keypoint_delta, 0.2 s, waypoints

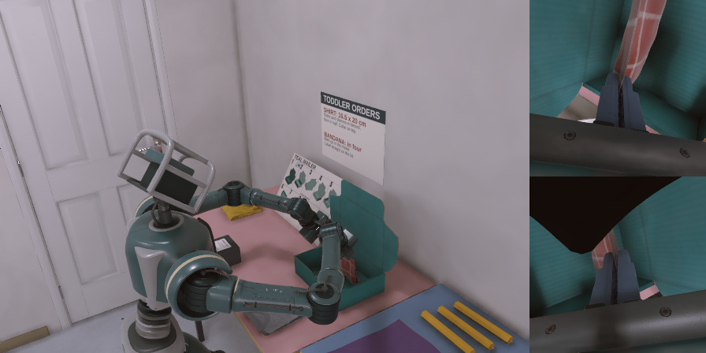R 223 906 1303, 34 78 52, 74 -56 37, 3. L 166 910 1406, 50 83 24, -74 55 -39, 2. Base. Camera 1055, -3 41 91, 100 8 0

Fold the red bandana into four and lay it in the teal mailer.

R493503496498502497492508494 L492504496499500500493506496 B500500500
